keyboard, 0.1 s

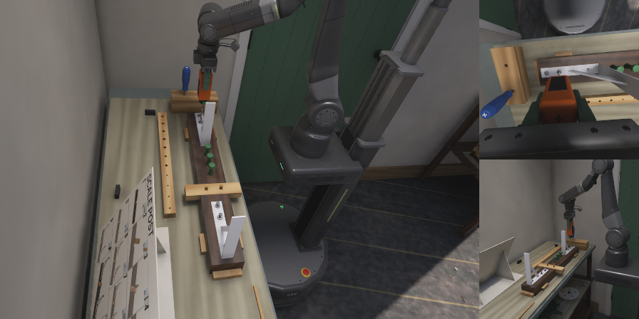R -16 626 1010, 1 100 0, 21 0 -98, 42. Base. Camera 871, 12 69 71, 99 -17 0

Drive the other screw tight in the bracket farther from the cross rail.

> x10
